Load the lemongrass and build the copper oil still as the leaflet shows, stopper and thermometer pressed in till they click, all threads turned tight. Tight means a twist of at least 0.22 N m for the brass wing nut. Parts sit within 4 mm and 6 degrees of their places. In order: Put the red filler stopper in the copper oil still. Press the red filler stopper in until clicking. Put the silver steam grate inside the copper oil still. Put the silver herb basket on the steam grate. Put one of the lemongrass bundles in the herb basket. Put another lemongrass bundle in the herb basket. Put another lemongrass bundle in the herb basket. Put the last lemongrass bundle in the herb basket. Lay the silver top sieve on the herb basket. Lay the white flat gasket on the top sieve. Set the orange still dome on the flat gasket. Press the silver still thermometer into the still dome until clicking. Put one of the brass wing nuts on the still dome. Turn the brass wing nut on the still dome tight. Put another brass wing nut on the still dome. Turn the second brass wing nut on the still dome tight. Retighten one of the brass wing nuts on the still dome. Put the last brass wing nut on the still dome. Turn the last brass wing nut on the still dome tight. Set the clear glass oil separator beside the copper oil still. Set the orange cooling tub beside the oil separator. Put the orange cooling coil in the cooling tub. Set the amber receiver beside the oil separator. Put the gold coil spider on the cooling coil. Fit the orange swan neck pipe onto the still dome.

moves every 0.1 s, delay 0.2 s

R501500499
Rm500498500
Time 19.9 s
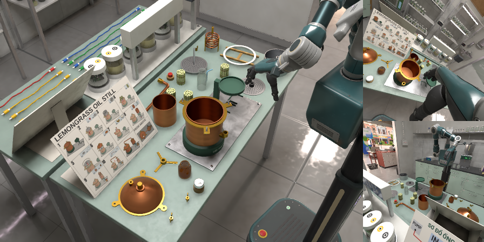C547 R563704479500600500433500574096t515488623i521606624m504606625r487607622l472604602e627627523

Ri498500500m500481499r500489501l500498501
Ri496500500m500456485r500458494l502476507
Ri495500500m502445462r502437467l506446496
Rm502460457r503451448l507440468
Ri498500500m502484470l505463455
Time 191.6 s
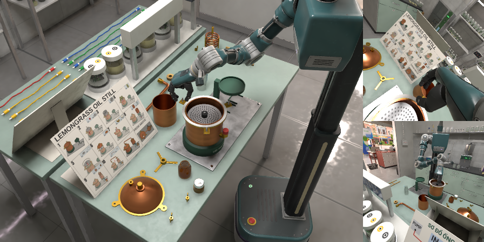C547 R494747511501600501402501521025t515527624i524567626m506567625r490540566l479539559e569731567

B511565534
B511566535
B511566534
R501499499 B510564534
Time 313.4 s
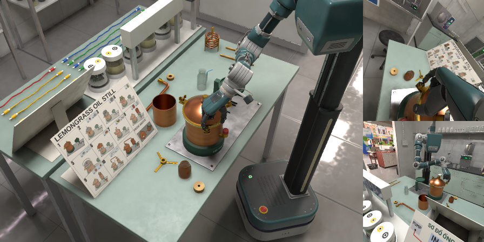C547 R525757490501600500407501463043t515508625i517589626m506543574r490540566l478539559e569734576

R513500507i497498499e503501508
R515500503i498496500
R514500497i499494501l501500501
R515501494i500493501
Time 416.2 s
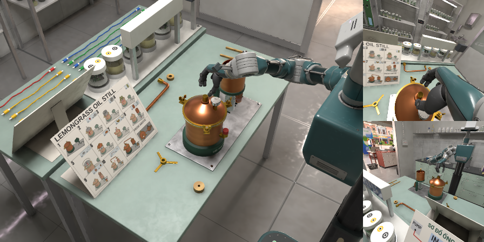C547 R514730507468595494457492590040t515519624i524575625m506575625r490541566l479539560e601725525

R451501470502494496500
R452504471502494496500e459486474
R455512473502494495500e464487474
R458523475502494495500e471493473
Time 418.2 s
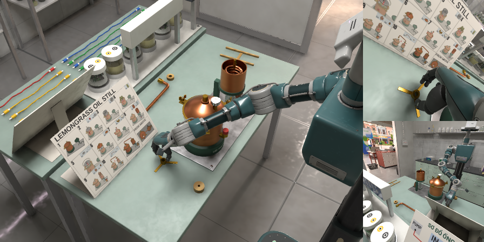C547 R476799485500600500428500570040t515519624i524575625m506575625r490541566l479539560e571730493

hold
hold
R500510500
R500519500501500499500
R500520499
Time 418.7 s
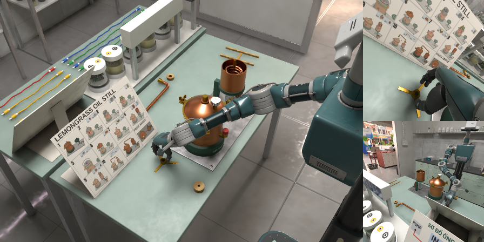C547 R476799485500600500428500570040t515519624i524575625m506575625r490541566l479539560e571730493

R500513499
R501507499
hold
hold
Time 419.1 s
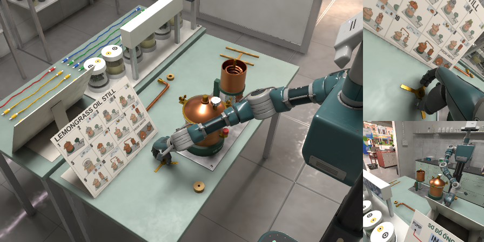C547 R475807485501600500428500570040t515519624i524575625m506575625r490541566l479539560e570732488

hold
Rt500505500i500495500m500495500
hold
Rt500505500i500495500m500495500
Rt500504500i500495500m500495500
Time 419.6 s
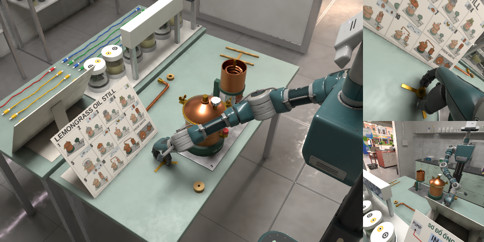C547 R475808485501600501428500569035t515521624i524572625m506572625r490541566l479539560e570732488

Rt500504500i500495500m500495500
Rt500504500i500495500m500495500
Rt500505500i500495500m500495500
Rt500505500i500495500m500495500
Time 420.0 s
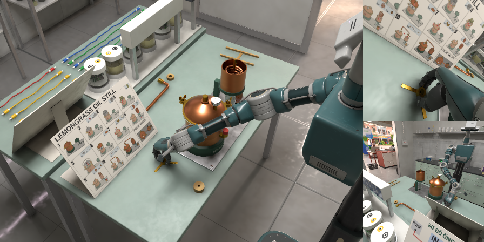C547 R476808485501600501428500570024t515526624i524566625m506566625r490541566l479539560e570732488

Rt500499500i500495500m501500500
Rt500502500i500499500m500499500
Rt500507498i499498499m500497499l500500499
Rt501513497i499497499m500495498r500500497l500500497
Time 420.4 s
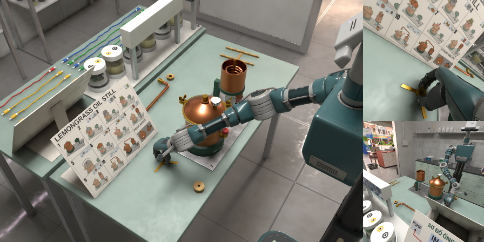C547 R475807485500600501428500570020t515527625i524561626m506563626r490541566l479539560e570732488

Rt501511497l501500497
Rr500500497
Rt500509498r500500497l501501498
Rl500500498
Rr500500497l500500498
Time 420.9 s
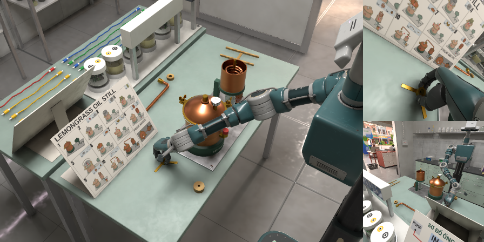C547 R476807485500600501428500570018t515529625i524561626m507563625r490541562l479540556e570732488

R501494499t500510497i499496498r500500497l500500498
R501483499l500501498
R500471505500498500500r500501498l500501498
R499463513500494500500t501510498m499495498r500501498l500501498e504485527
R499458523500490500500t501511497m499494498l500501498e506481534
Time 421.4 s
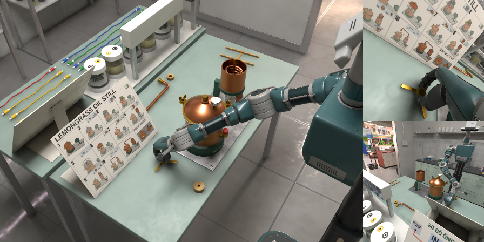C547 R476805485500600501428500570018t515529624i524561625m507563625r490541559l479540554e571732490

R499456529500487500500t501512497i499495499r499501499e509478536
R499455532499485500500
R498454533499484500500r499501499
R498454533500484500500m500493497r500501499
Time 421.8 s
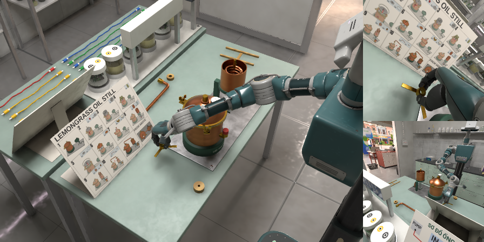C547 R475788494500600501420500560017t515530624i524562625m506563625r490542557l478541551e574725503

R498453533500485500500
R499454533500485500500
R501455534500484500500
R505457535500484500500e508474518
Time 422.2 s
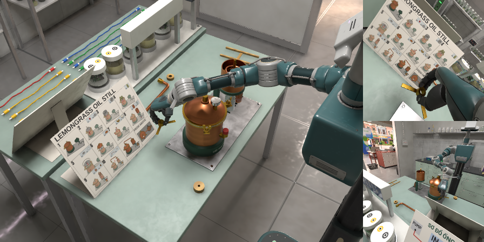C547 R474766510500600500407500537017t515530624i524562625m506563625r490543556l478542551e580712518

R510459536500484500500
R517462537500483500500
R523467538500483500500
R528470538500484500500
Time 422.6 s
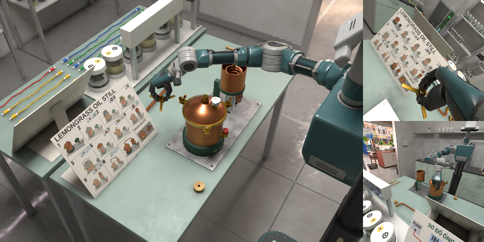C547 R477749526500600500401500514017t515530624i524562625m506563625r490543556l478542551e585703526

R533475537500484499500
R535477536500484499500
R536479536500484500500
R538480535500484500500
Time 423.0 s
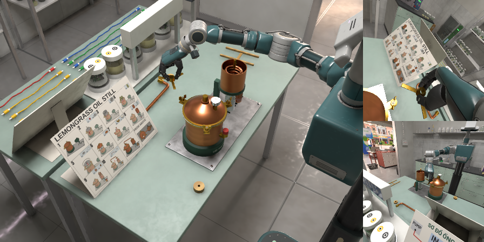C547 R490737542501600500400501490017t515530624i524562625m506563625r490543556l478542551e595699532

R541481533500484500500
R544483528500484499500e520489509
R549486523500483499500
R552489516500483499500
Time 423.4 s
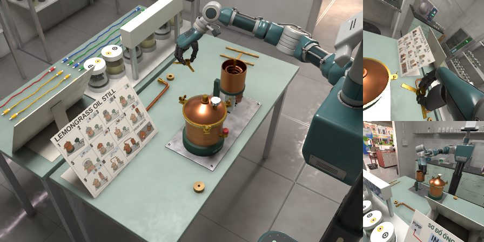C547 R507729557500600500405500468017t515530624i524562625m506563625r490543556l478542551e604696537

R555493509500483500500
R556496503500484500500
R557498499500484499500
R552501496500486499500
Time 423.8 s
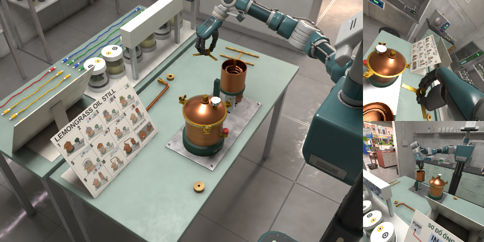C547 R526725564500600500415500448017t515530624i524562625m506563625r490543556l478542551e614695540

R545504496499488499500
R533509497499491499500e523501501
R517513498500495499500
R506513497
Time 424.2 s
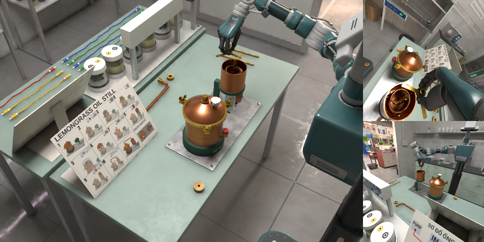C547 R548725563500600500427500431017t515530624i524562625m506563625r490543556l478542551e630697542

hold
R500501498500500499500
hold
hold
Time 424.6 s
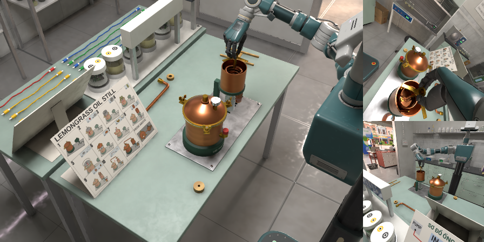C547 R553730563500600500430500428017t515530624i524562625m506563625r490543556l478542551e634698541

Rt499511497
hold
hold
hold
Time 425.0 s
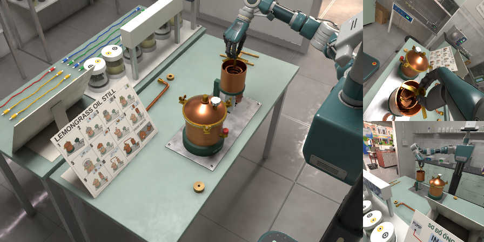C547 R553730563501600500430501428017t515530624i524561625m506563625r490543556l478542551e634698541

hold
hold
R500498497
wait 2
R501499499
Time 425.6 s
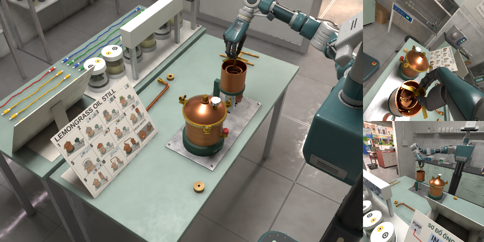C547 R553730563501600500430501428017t515530624i523561625m506563625r490543556l478542551e634698541

hold
R502502498499501501500
R503505498499502502500
R503508499
R501508498
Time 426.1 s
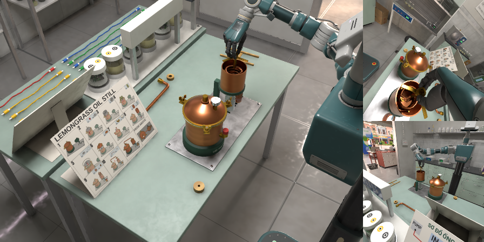C547 R553730563500600499430500429017t515530624i523561625m506563625r490543556l478542551e634698541

R500508498t501511497
R500506498
R500503498
hold
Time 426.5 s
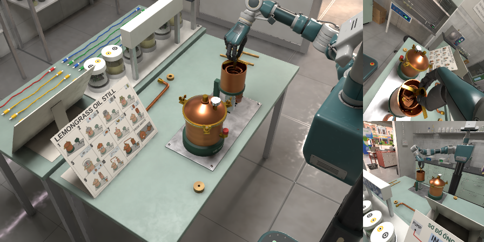C547 R553734563499600499429499429017t515530624i523561625m506563625r490543556l478542551e636700541

hold
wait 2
R501503499500499500500
R501507499500499501500
R500509498
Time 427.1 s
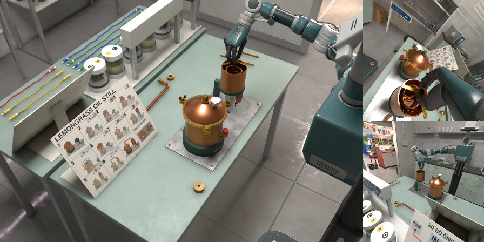C547 R553735563499600499429499429017t515529624i523561625m506563625r490543556l478542551e636700541

R500508498
R500509498
R500509498
R500508498
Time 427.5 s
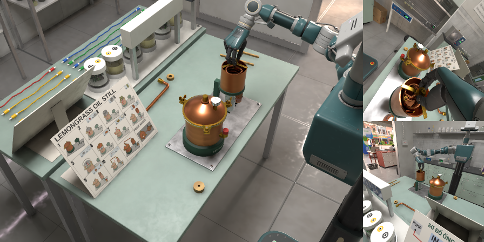C547 R553739563498600499430498429017t515529624i523561625m506563625r490543556l478542551e636702541

R501506498
R501503498
hold
hold
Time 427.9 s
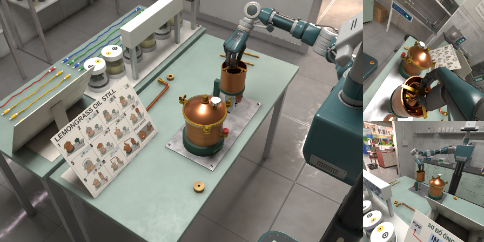C547 R553742563499600499430498429017t515530624i523561625m506563625r490543556l478542551e637703540

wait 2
R500500498t501506499i500497499m500497499
Rt500499500i500499500m500499500
Ri500501500m500501500
Rt500499500i500502500m500502500
Rt500499500i500503500m500503500
Rt500498500i500503500m500503500
Rt500492500i500509500m500510500r500500503l500499503
Ri500509500m500512500r500499504
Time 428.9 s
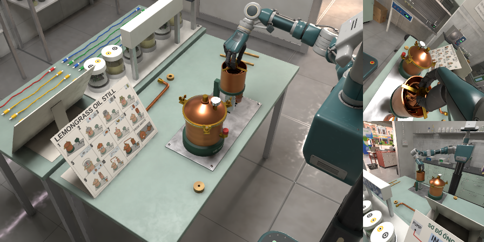C547 R553742563498600499430498429023t515527625i524564625m506565625r490543556l478542551e637703540

Rt500495500m500511500r500498507l501498506
Rm500507500
Ri500501500r500500503l500500503
Rm500501501r500500502l500500502
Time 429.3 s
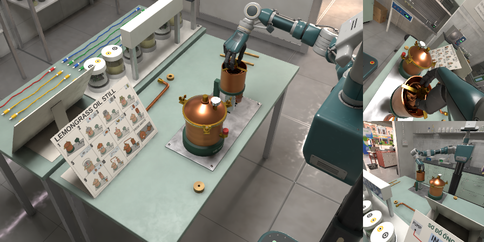C547 R553743563498600499430498429040t515520625i524573625m506577625r490541562l478540556e637703540

Rr500500502
Rm501498501
Rr500500502l501500501
Rm501497500
Rm500497500
R501493499t500505500i500495500m499495500
R501482499m499495500
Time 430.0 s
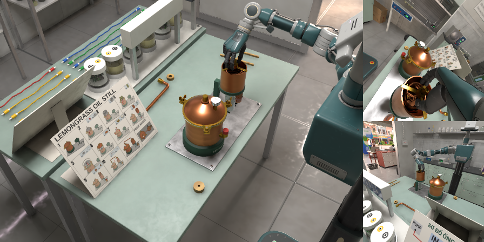C547 R553742563498600499430498429040t515519625i524574625m507577626r490541566l479539559e637703540

R499476499500504500500m500495500
R498480499500511499500t500504499i500498499m500497499r500500499
R497486501500517499500t500501500i500499500m500498500r500499500
R498490501500519500500i500501500
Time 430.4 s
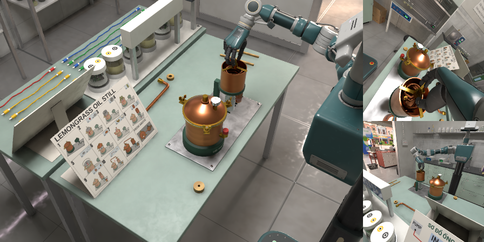C547 R553737563498600499428498430031t515524625i524569625m506571625r490541566l479539560e637701541

R498493501500519500500i500501500e513495500
R497494501500518500500e512494500
R496494501500518500500
R497494500500518500500
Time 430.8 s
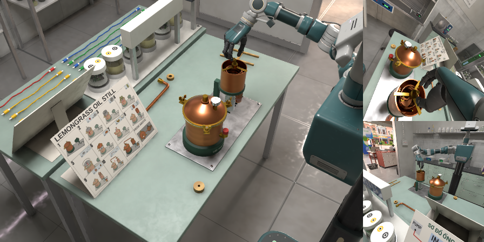C547 R552732564499600499413499451029t515525625i524569625m506569625r490540566l479539559e642699541

R497493500501518500500
R498493500501519500500
R497493501500519500500
R497494501500518500500
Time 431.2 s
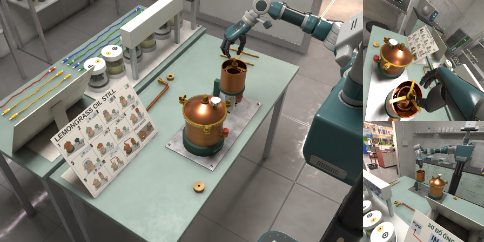C547 R550729565499600500402499479029t515525625i524569625m506569625r490540566l479539559e647697540

R497494501500518500500
R497493500500518500500
R497493500501518500500
R497493500501518500500
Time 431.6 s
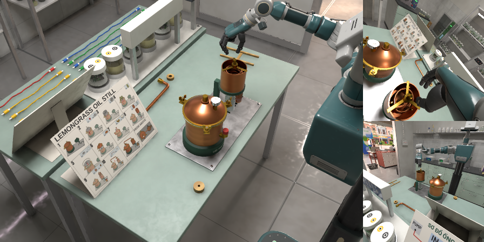C547 R549727566499600499400499507029t515525625i524569625m506569625r490540566l479539559e649696540

R497494500500515500500
hold
R500499499
hold
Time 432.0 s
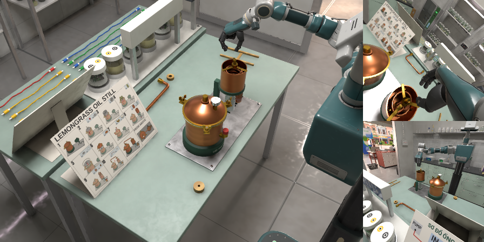C547 R548725567499600500404499529029t515525625i524569625m506569625r490540566l479539559e649695540

hold
hold
hold
B501498502
B501494506
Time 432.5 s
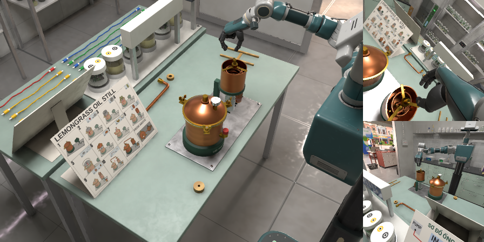C547 R548725567499600500404499529029t515525625i524569625m506569625r490540566l479539559e649695540

B502489511
B502484516
B503479520
B504475524
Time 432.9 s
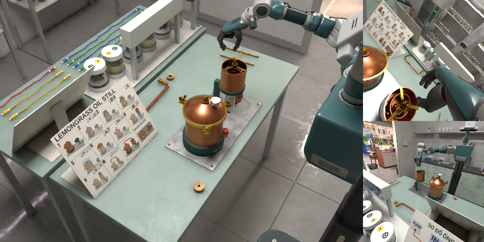C547 R546725569499600500404499526029t515525625i524569625m506569625r490540566l479539559e647695545

B505472528
B506469532
B506465535
B507462538
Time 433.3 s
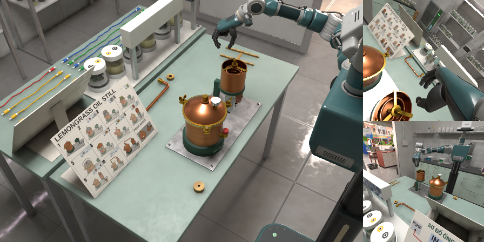C547 R540725572499600499402499520029t515525625i524569625m506569625r490540566l479539559e644695553

B507459541
B508457544
B509454546
B509452548
